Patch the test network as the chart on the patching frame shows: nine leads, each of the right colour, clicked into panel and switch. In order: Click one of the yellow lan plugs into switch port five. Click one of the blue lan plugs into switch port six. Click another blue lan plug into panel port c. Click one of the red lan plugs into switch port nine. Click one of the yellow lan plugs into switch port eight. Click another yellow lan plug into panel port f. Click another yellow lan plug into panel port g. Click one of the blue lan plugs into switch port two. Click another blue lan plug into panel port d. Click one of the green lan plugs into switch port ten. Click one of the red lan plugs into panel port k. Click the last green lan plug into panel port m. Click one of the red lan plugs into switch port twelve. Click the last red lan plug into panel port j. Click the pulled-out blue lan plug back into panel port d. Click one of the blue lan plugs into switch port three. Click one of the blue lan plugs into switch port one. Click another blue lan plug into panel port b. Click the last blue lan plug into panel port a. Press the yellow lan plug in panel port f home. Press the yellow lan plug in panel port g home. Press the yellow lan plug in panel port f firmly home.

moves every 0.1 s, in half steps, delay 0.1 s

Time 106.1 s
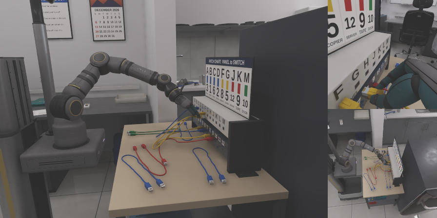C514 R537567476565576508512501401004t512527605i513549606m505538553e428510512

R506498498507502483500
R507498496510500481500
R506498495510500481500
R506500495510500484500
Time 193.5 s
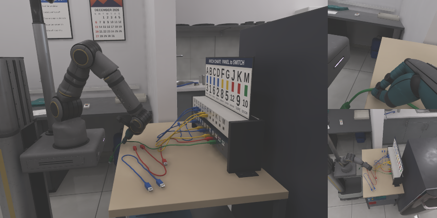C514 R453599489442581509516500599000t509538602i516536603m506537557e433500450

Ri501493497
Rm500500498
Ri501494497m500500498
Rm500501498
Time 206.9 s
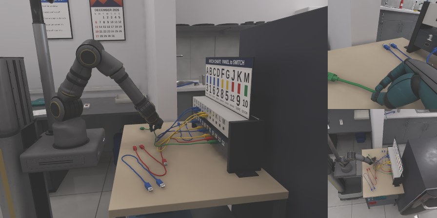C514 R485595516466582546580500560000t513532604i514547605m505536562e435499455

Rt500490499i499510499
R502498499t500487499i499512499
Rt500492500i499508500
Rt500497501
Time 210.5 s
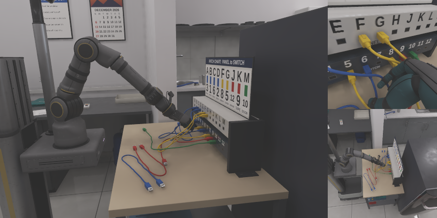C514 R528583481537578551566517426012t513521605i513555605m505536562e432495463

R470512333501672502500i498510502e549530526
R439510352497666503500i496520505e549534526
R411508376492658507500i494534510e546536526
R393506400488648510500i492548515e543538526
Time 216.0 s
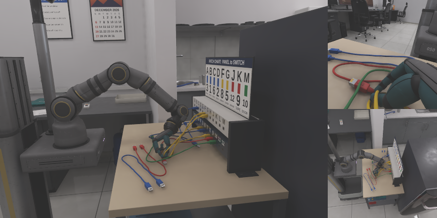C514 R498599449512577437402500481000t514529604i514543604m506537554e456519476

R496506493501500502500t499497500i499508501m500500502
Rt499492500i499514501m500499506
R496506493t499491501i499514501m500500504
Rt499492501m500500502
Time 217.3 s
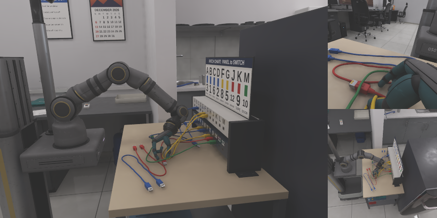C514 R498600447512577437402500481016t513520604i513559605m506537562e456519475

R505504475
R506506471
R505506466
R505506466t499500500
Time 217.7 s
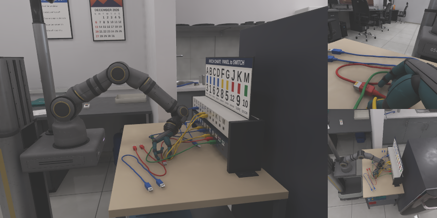C514 R498600445513577438402500481018t511517605i513559605m506537562e456519474

R504506470t500502500
Rt501504500
Rt501507500
Rt502509500
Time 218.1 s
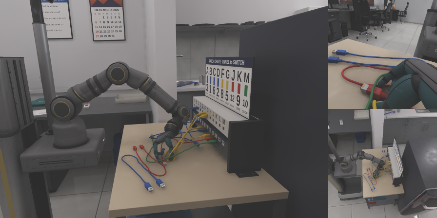C514 R499600442513577438402501480022t511513605i513559605m506537562e456519473

Rt502510500
Rt502512499
Rt502507499i500499500
R495506488t502504499i500496500
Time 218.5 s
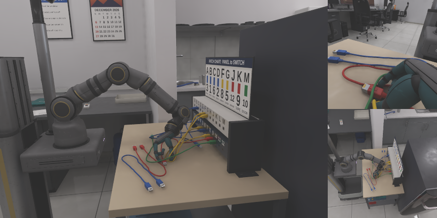C514 R499600442513577437402501480021t511514605i513559605m506537562e456519473

R495504485t501503499
R494502484t501502500i500495500
R497502484501500502500t501502500i500495500
R497500487t501502500i500495500
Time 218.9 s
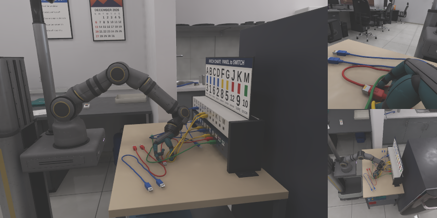C514 R499600441513577437402500480023t511510605i513555605m506537562e456519473

R497502490i500495500
Rt501503500i500495500
Rt502503500i501495500
Ri501494500
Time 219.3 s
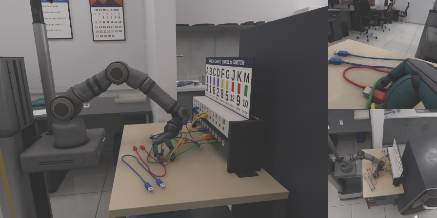C514 R499599440513577438402500480024t511507604i513550606m506537562e456518472

Rt502502500i501494500
Ri500494499
Ri501493498
R499500496t501507500
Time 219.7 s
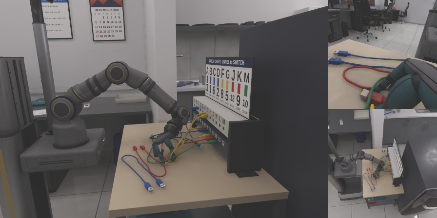C514 R499600440513577438402500480023t512504604i514543606m506537562e456518472

Rt501512500i501493498m500500498
Rt502517499i502490496m500500497
Rt502518499i502491496
Rt501516499i501492496m500500497
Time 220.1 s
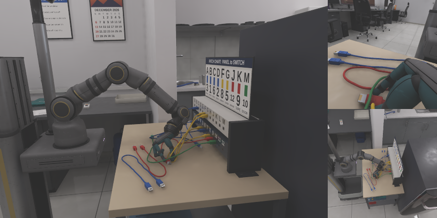C514 R499599440513577438402500480015t512509604i515536603m506537560e456518472

hold
Rt501515499m500500497
Rt502516498
R497498497t502518498i501492496m500500497
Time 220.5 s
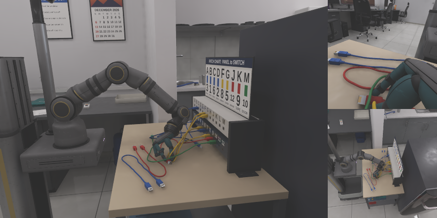C514 R499599440513577438402500480012t511511605i516534602m506537557e456518472

R499482498t502520497i501490495
R503462500498496501500m500500498
R514440504498482501500t503520497m500501498
R526424509500464500500
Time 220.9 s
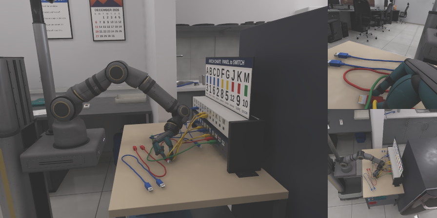C514 R499597440513577438402500480010t510513604i516534602m506537554e455517472

R537424513501448502500t503514498i501493497
R543432513501440502500t503510498i501496498
R544442512501434502500t503510499
R546448511501432502500i500495498m500500501
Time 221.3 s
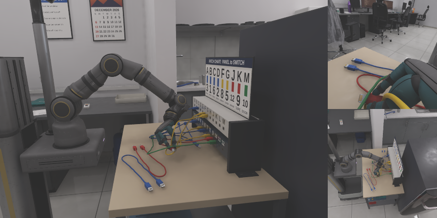C514 R504586441526578443409500458010t511514605i516537603m506538553e449509474

R546450511501432502500
R548450509500432500500
R548450509500432500500
R548450509500432500500
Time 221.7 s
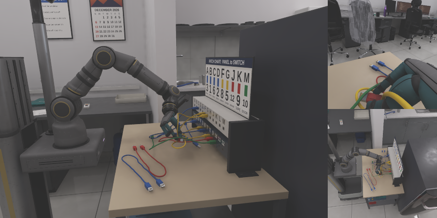C514 R513577444546578458434500425010t513516605i515539604m506538554e440500474

R548450509501432502500
R548450509501432502500
R549450508501432502500
R551452507501432502500i501492497
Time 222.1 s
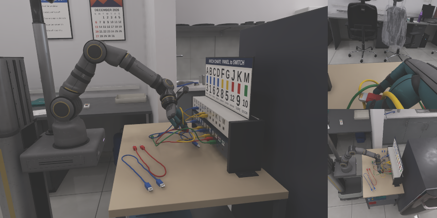C514 R520570445557579476461500408010t513516605i515539604m506538554e435496472

R558458509501434502500t501511498i502491496
R563470509500438500500t501512498i502489495m500500499
R569490509500452500500t501514497i503488494
R567510508500466500500t501515497i503487494
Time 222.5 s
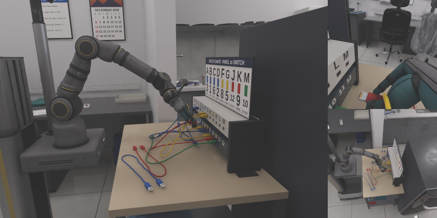C514 R529564448561580498496500400010t513516605i515538604m506538554e429493470

R556522507t501517497i503486493
R542524503502490499500
R525516502t501515497i502488494
Rt501510498i502492496
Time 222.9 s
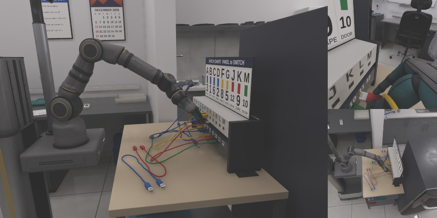C514 R539566449560580507511500401009t512516605i515538604m506538553e435497468

Rt501508498i501493497
Ri501493497m500500501
hold
hold
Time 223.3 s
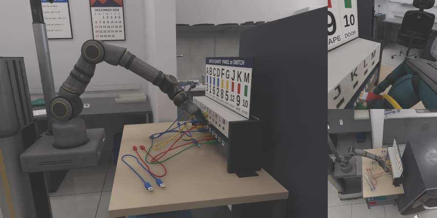C514 R540567449561579507512500401010t513516604i515539604m506538553e436497468

hold
hold
hold
hold
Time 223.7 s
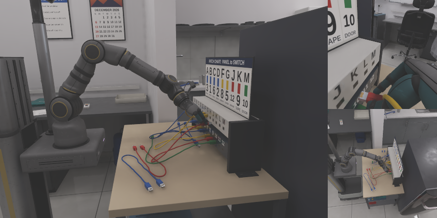C514 R540567449561579507512500401010t513516604i515539604m506538554e436497468

hold
hold
hold
hold
hold
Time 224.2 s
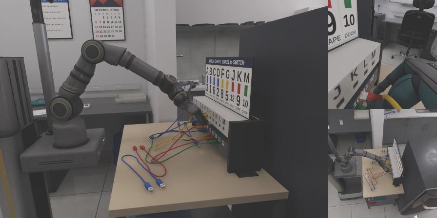C514 R540567449561579507512500401010t513516604i515539604m506538554e436497468

hold
hold
R500498497503506503500
R503498495508510503500
R505498493511514504500
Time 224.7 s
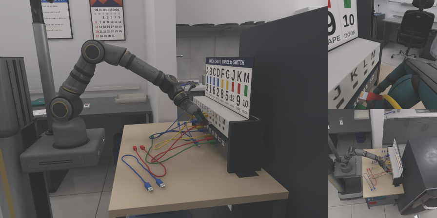C514 R540567449560579507510501401010t513516604i515539604m506538554e436497468

R508498493511514504500
R509498492512516505500
R510498494512514505500
R509498492512516505500
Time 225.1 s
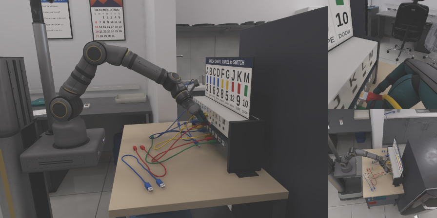C514 R541567448559580507502507400010t513516604i515539604m506538554e438498467

R508498493511514504500
R506500495510510502500
hold
R502498499503502500500
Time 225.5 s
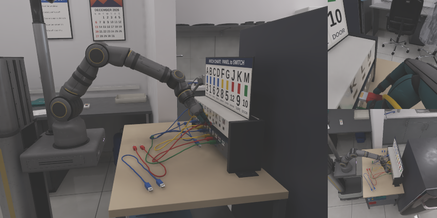C514 R542567447558581508495513401010t513516604i515539604m506538554e440500466

hold
hold
hold
R502500499
R502500499500502506500
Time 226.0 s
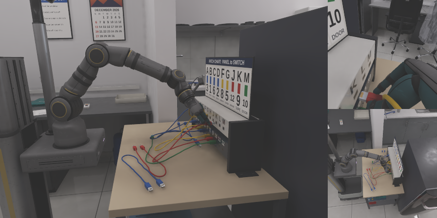C514 R542567447558581508495514401010t513516604i515539604m506538554e440500466

R503500500498504510500
R503500500497506515500
R506500500497506515500
R507500499
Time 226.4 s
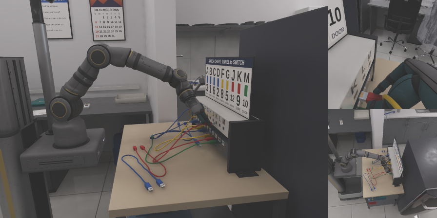C514 R542567447555583507492513401010t513516604i515539604m506538554e442502466

R508500501
R511500501
R511500501
R510498502501502502500
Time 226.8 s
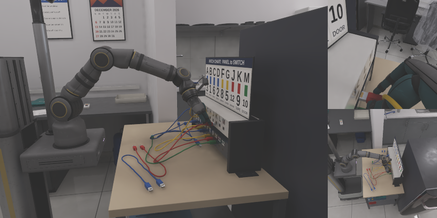C514 R544567447551586505490512401010t513516604i515539604m506538554e445504466

R507500502503506500500
R508500503506508500500t501509499i502492496
R508502503506510500500t501510499i502490496
R510502505506510500500t502512498i501489495m500500499
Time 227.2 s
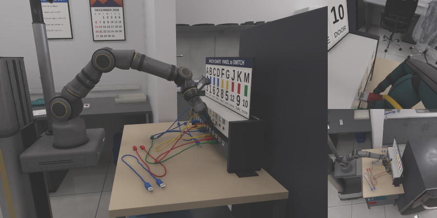C514 R544567447551586505488513402009t511517604i515539604m506538554e446505466

R511500504506508500500t503513498i501487494
R511502504t504514497i502486493
R510502502503504500500t504515497i502484492
R508502501t505515497
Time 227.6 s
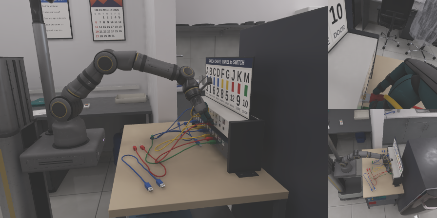C514 R545567448551586505483516403008t508518604i515539604m506538553e447507466

hold
R502502499500500500500
hold
hold
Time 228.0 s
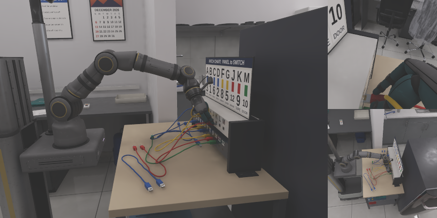C514 R545567448551586505482516403007t507518604i515538604m506538553e448507466

R503502500
hold
hold
hold
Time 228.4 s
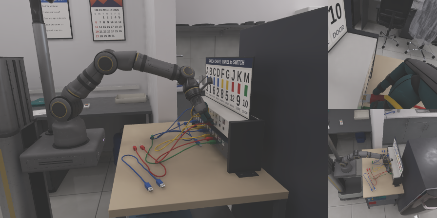C514 R545567448551586505483516403007t507518604i515538604m506538553e447507466

R499502498
R493502498499498498500
R489502496494492500500
R485500495490484498500
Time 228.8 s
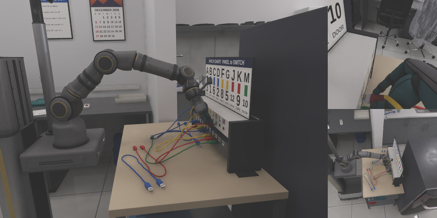C514 R545567448551586505483516403007t508518604i515538604m506538553e447507466

Rt505511498i501490495
R493498495494490500500t505507499i501493497
hold
R502500499m500500501
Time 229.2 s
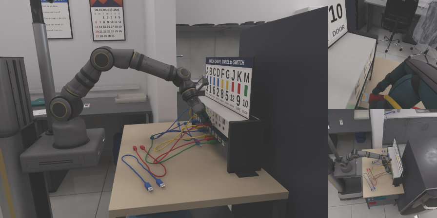C514 R543567447551586505490512401008t509517604i516538604m506538553e444504466

hold
R503500500
hold
hold
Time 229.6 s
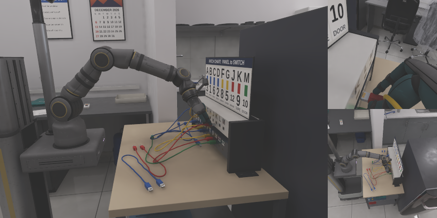C514 R543567447551586505490511401009t511517604i515539604m506538554e444504466

R502498499
hold
hold
hold
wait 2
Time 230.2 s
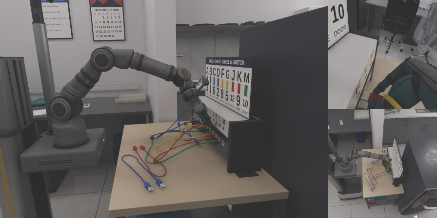C514 R543567447551586505490512401009t511517604i515539604m506538554e444504466

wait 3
R500500500502500499500
R499498498503496495500
R499496498505492490500
R499496496508488488500
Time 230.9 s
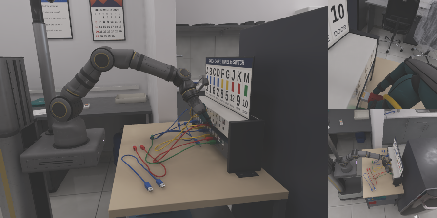C514 R544567447552585506491512401009t511517604i515539604m506538554e444504466

R499496496508488488500
R503496497
R506498500503494495500
R510498499
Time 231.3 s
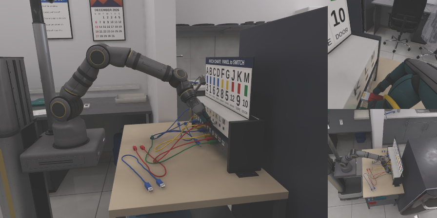C514 R544566447556582512498516401009t511517604i515539604m506538554e441501465

R510500499
hold
R506500500
hold
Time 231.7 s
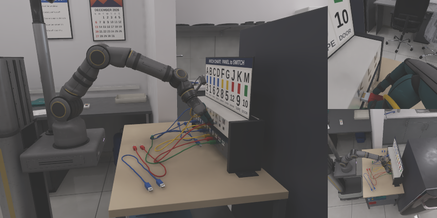C514 R545566447557581513499517401009t511517604i515539604m506538554e441502464

hold
hold
R503500500503504500500
R504500502504506502500
R505500503507510502500t503509499
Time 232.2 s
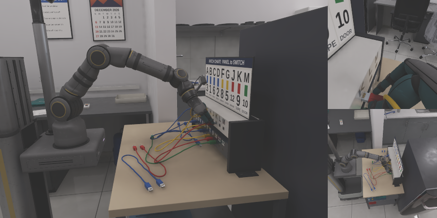C514 R545566447557581513499517401009t511517604i515539604m506538554e442502464

R507500502507510502500t503511499i501490496
R508500503506510500500t503512498i501489495m500500499
R510500502506508500500t503514497i501488494
R511500504t504515497i501487494
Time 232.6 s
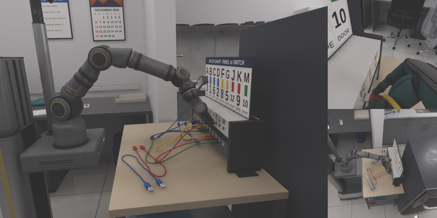C514 R546566448557581513494520402008t510517604i516538604m506538554e443503464

R511502504504504502500t505517497i502486493
Rt505516497
hold
Ri503486493
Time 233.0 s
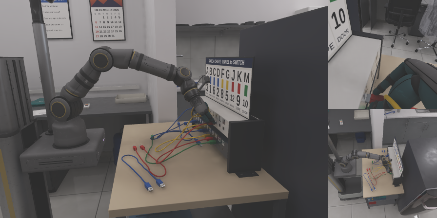C514 R547566448557581513491522403008t508518604i515538604m506538553e444504464

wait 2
R504502505500502500500t507526492i505477486m500500501
R504502505503506500500t509538484i508468474
R505502506504510502500t509540482i509466472
R507502508507512502500m500500499
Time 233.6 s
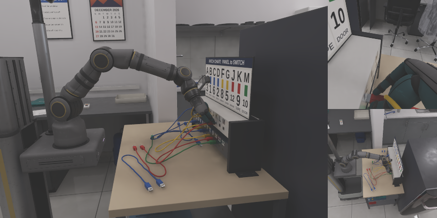C514 R547566448557581512489522403007t507519604i515538604m506538554e445505464

R509502511507512502500
R512502511507512502500t511539482
R515502511507510502500
R515502511507508502500
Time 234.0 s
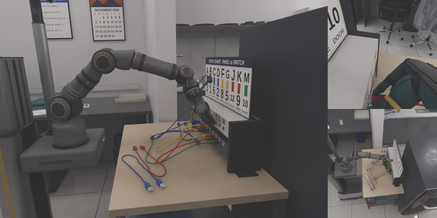C514 R547566448557581511482526405005t504520603i515537604m506538553e446506464

R516502513507508502500
R516504513507508502500
R517504514506508500500
R519506516506506500500
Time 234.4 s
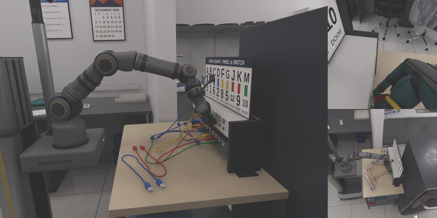C514 R548566448557581511477529407002t501523602i515537604m506538553e448509464

R517506514506506500500
hold
hold
hold
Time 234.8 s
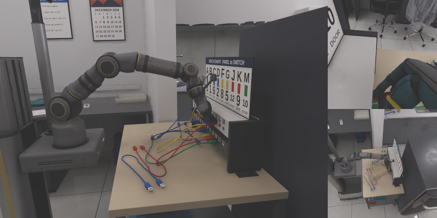C514 R549566448557581510472531409000t497528600i515535603m506538553e450511465

hold
R506508510t518530487i508469473
R501508510t517524492i505479484m500500502
R498508510500496500500t514508501i500501498m500500505
R496506511497492500500t514496504i498519502m500498507
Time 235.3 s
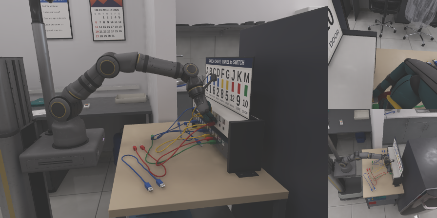C514 R549566448558581510472531409000t497528600i516535603m506538553e450510465

R489508512486478499500t514494504i497521502m500499507
R480502507475466495500t511491502
R473500505466456495500t509492502i499507501
R468500506464452494500t505495501m500500501
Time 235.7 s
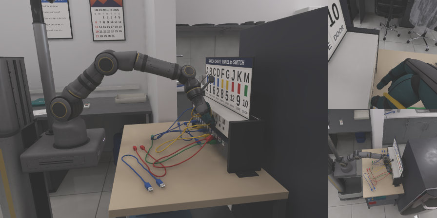C514 R547567450557581510484524404011t513523604i513556605m506536561e445505466

R471502506465454496500t499500500
R475502505469460495500t497502500i500499500
R483502504479474497500t497502500
hold
